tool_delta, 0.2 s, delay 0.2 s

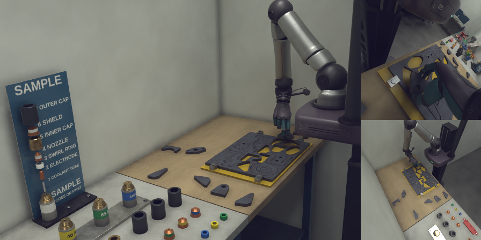R 437 663 1655, 0 100 1, -26 1 -97, 52, tips 15 13 125, 24 80 125, 7 80 126, -10 43 56, -22 42 51. Base. Camera 723, -2 33 94, 100 6 0

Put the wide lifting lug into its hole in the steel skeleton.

R525522508499501484485t502530494i499486498m499483496r500500500l500500500 B500500500
